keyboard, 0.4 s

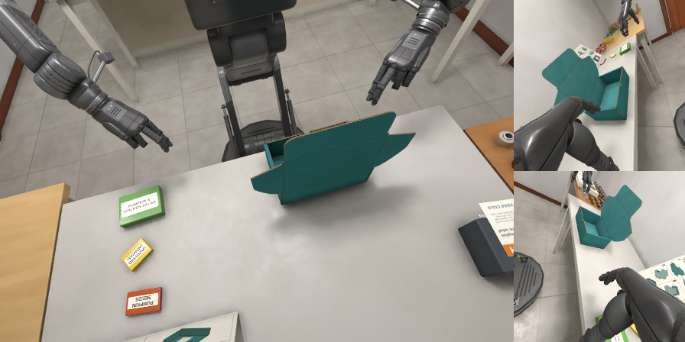R -353 525 402, -1 100 1, 91 1 -42, 96, tips 15 -12 123, 24 106 124, 6 107 125, -10 40 66, -22 39 59. L 262 519 504, -12 98 -14, 67 19 72, 96, tips 15 13 123, 23 -102 126, 6 -106 126, -10 -40 66, -21 -39 60. Base. Camera 1467, -11 87 48, 99 12 0

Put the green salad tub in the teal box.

R> a11 f19 s40 e14
